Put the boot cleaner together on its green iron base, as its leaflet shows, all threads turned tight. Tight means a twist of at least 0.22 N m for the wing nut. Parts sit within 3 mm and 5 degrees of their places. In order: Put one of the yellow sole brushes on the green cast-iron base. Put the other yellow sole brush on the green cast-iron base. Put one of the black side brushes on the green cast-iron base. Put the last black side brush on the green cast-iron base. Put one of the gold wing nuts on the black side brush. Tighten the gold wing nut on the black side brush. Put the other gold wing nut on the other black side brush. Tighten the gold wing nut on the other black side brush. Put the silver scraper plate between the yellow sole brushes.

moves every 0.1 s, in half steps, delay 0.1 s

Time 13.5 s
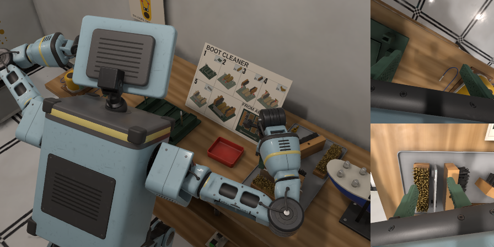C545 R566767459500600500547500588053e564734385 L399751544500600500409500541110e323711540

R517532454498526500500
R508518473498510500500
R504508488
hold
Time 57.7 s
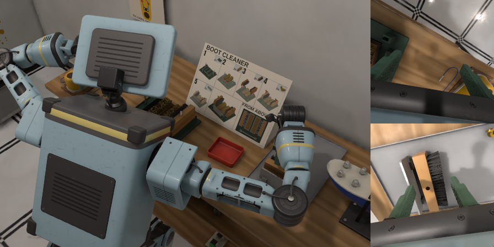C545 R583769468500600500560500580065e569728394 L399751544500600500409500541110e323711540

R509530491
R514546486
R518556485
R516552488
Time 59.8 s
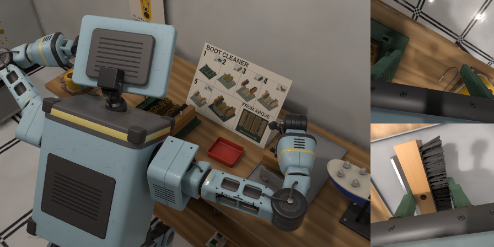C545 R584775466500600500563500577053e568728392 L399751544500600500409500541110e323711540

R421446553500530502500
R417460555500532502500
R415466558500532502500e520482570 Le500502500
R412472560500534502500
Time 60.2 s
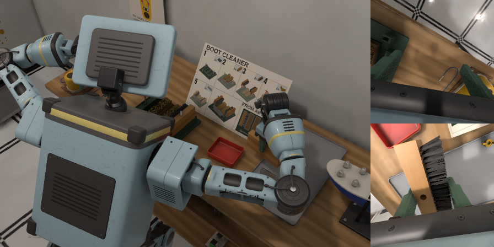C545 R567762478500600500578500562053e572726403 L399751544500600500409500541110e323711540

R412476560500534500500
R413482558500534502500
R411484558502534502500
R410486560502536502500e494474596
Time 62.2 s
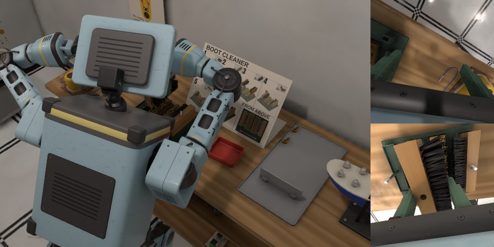C545 R469753545500600500579500439053e529705497 L399751544500600500409500541110e323711540

R486498512
R497498506
hold
hold
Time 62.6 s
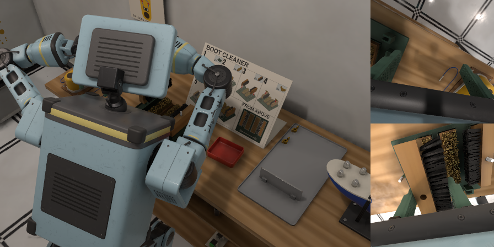C545 R464753548500600501576500435053e523705500 L399751544500600500409500541110e323711540

R500498498
R493498505
R479498517
R463500531
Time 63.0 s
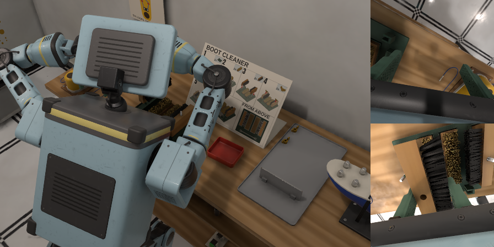C545 R463752549500600501576500435053e523705500 L399751544500600500409500541110e323711540

R452502539498500502500
R452506539
R461512533
R475516521
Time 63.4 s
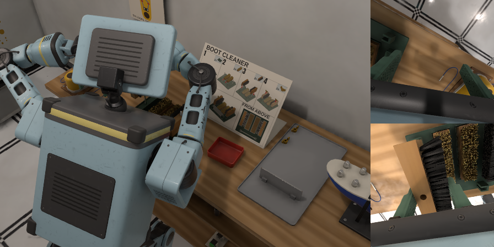C545 R453754557500600500576500436053e510706504 L399751545500600500409500541110e323711540

R491516509
R500514502
R500514500
R500510500
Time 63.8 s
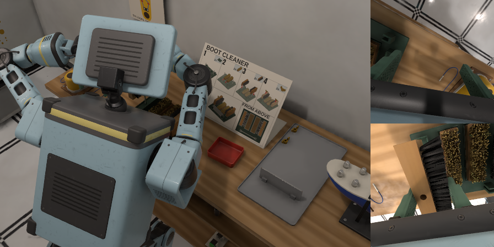C545 R451757559500600500576500435053e506708506 L399751544500600500409500541110e323711540

hold
hold
hold
R500508498
R498518498
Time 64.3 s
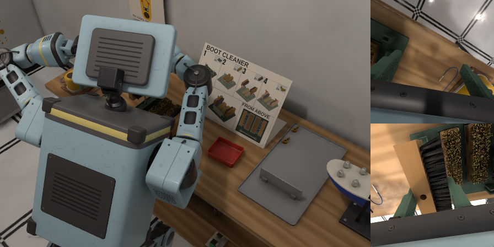C545 R451759559500600500576500435053e506709506 L399751544500600500409500541110e323711540

R498522500
R498520500
R500512498
hold
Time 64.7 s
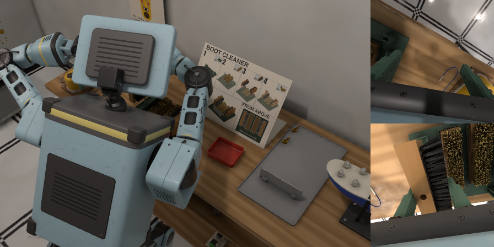C545 R451762559500600501576501435053e507711506 L399751544500600500409500541110e323711540

hold
R502506502
R501502504
R500502498
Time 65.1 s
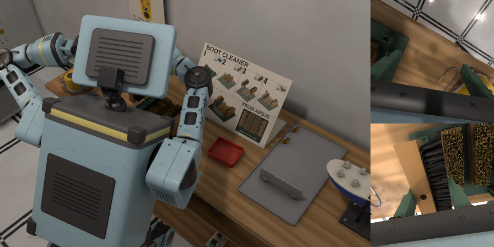C545 R451762560499600500576501436053e507711506 L399751544500600500409500541110e323711540

R497502493
R496502497
R495500503
R500500500
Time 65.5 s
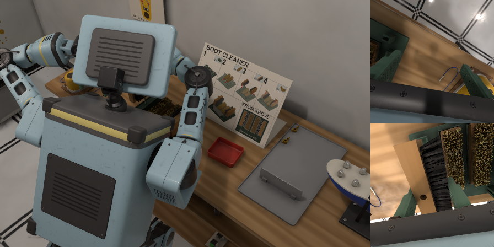C545 R451762559500600501576500435053e507711506 L399751544500600500409500541110e323711540

R503502492
R501506494
R498508500
R496510501
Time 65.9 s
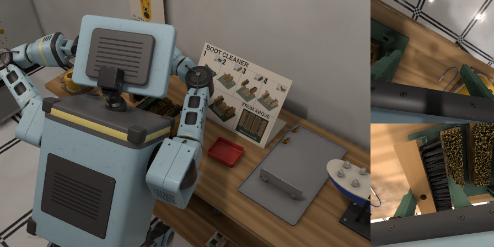C545 R452762559500600501576501435053e508711506 L399751544500600500409500541110e323711540

hold
hold
R492506501
R490502501
R498502500
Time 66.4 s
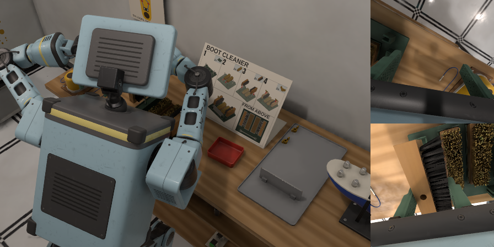C545 R451762559500600501576500435053e507711506 L399751544500600500409500541110e323711540

R507502497
R501502494
R493502495
R496500501
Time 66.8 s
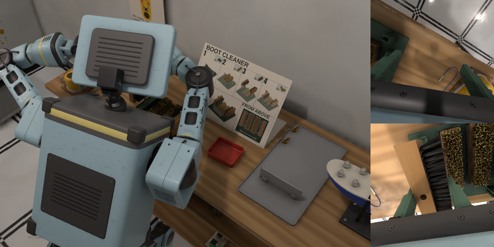C545 R452762559499600501576501435053e508711506 L399751544500600500409500541110e323711540

R503502507
R501506504
R498508498
hold
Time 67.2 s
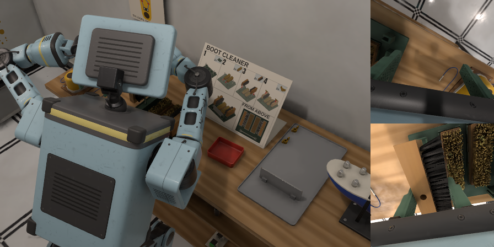C545 R452763560500600500576500436053e507711506 L399751544500600500409500541110e323711540

hold
R498498500
hold
hold
hold
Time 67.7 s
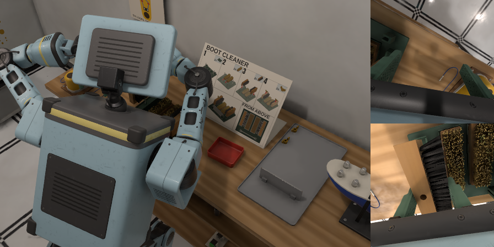C545 R451764559500600500576500435053e507711507 L399751544500600500409500541110e323711540

R498514498
R498532498
R498546498
R498550498
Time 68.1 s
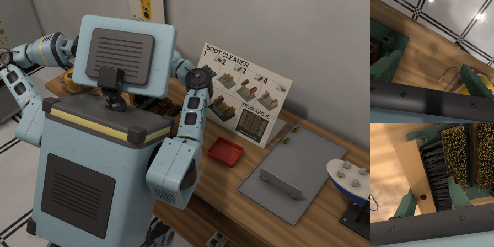C545 R451768559500600501576500435053e507713507 L399751545500600500409500541110e323711540

R498544500
R498534500
R498524500
R498516500
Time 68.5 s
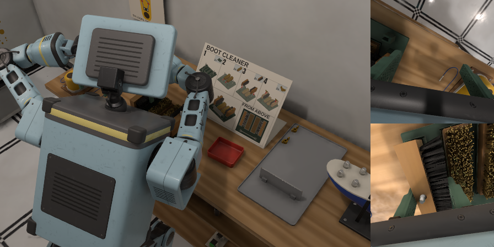C545 R451777559500600500576500435053e508718508 L399751544500600500409500541110e323711540

R498510498
hold
hold
R500498500500500500500
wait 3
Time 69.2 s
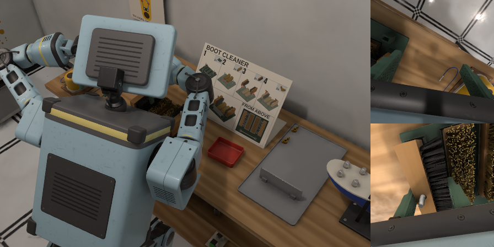C545 R451779559500600500576500436053e508719508 L399751544500600500409500541110e323711540

R500500500500500500512
hold
hold
hold
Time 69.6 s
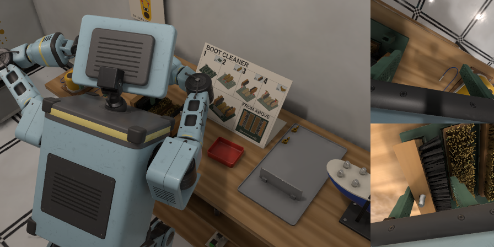C545 R451779559500600500576500436065e508719508 L399751544500600500409500541110e323711540

R500492500
R500468498
R505440497
R515420492
R535416483
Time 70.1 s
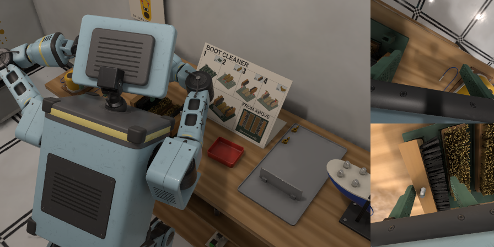C545 R452771559500600500576500435065e508716507 L399751544500600500409500541110e323711540

R561430471500498502500
R579452459
R586474450502498502500
R587490442502498502500
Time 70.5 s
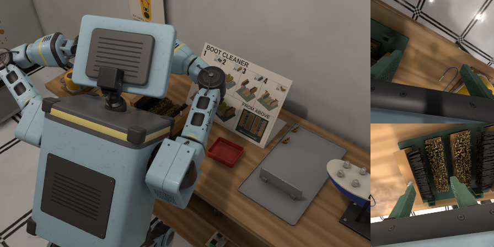C545 R464756553499600501577501436065e521708502 L399751544500600500409500541110e323711540

R586498438500498502500
R585500434500498502500
R583502431502498502500
R581502431502498502500e582508423
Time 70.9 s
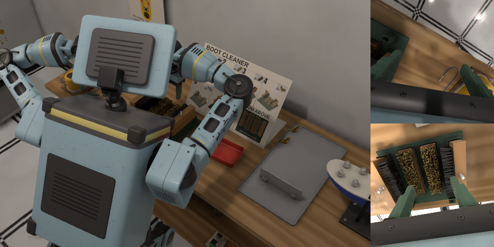C545 R483754539497600502578504437065e542708489 L399751544500600500409500541110e323711540

R579502429500498502500e572506420
R580502427500498502500e570510411
R579502431500498502500e564514406
R583502431500498502500e557516401
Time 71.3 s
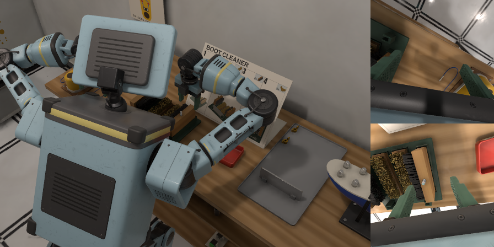C545 R500755524495600504579506439065e560710471 L399751544500600500409500541110e323711540

R583502433500498502500
R584504436500498502500
R586504438502498502500
R587504444502498502500
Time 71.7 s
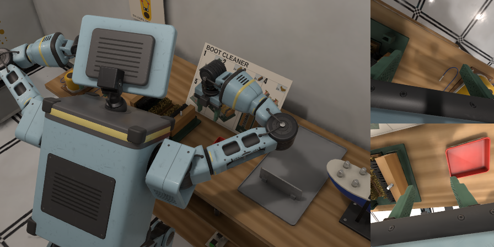C545 R519755508493600505580508440065e571714448 L399751544500600500409500541110e323711540

R592504449
R596506455500498502500e508520406
R598506464502498502500e500514419
R603508475502498500500
